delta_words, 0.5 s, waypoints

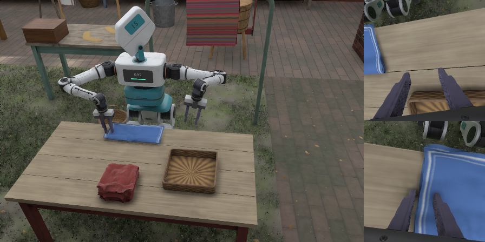R -534 1311 1645, 8 100 -1, 99 -8 -15, 35. L 23 1153 1526, -21 98 -2, 97 20 -14, 56. Base. Camera 2106, -2 60 80, 100 3 0

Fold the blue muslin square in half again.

R right 14 down 4 near 2 tipnear 1 tipright 4 close 16 L near 1 B500500500
